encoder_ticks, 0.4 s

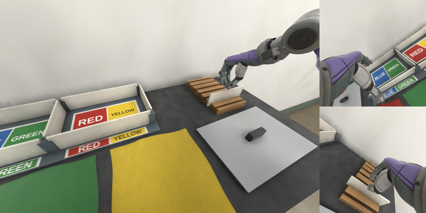R joints 140 92 -89 115 81 -63 22, 502 -399 99, 9 1 -100, 99 6 9, 13, tips 15 32 125, 21 61 125, 4 60 125, -13 61 122. L joints 125 78 -45 112 86 -99 30, 470 360 228, 0 0 -100, -100 0 0, 96, tips 15 12 123, 21 -106 124, 4 -106 125, -12 -107 122. Torso joints 247. Base. Head -20 41. Camera 211 -29 336, 71 -26 -66, -34 -94 0
3640,3100,1035,3358,2967,1329,2297,13,15,32,125,21,61,125,4,60,125,-13,61,122,3469,2939,1537,3321,3021,925,2392,96,15,12,123,21,-106,124,4,-106,125,-12,-107,122,247,0,0,2048,1820,2518

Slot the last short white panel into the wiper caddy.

3632,3112,1039,3348,2953,1326,2304,13,15,32,124,21,61,125,4,60,125,-13,61,122,3469,2939,1537,3321,3021,925,2392,96,15,12,123,21,-106,124,4,-106,125,-12,-107,122,247,0,0,2048,1820,2518
